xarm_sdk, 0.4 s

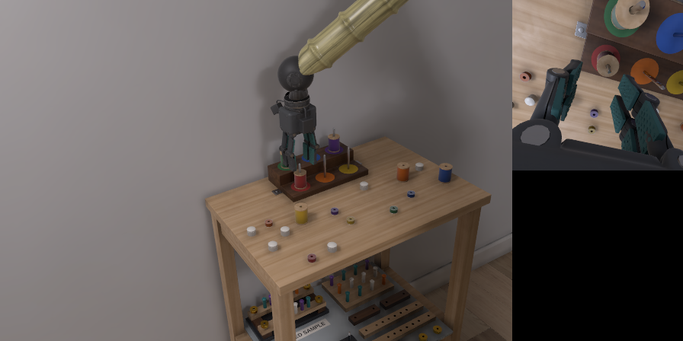R 812 75 117, 0 0 -100, -23 -97 0, 50. Base. Camera -37 897 776, 68 -54 -50, -66 -75 -8
arm.set_servo_cartesian([812.1, 75.4, 117.4, -180.0, 0.0, -13.3])
arm.set_gripper_position(376)
base.move(0.0, 0.0, 0.0)

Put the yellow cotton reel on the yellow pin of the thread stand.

arm.set_servo_cartesian([752.8, 134.0, 104.7, -180.1, 0.1, -13.3])
base.move(0.1, 0.0, 0.0)
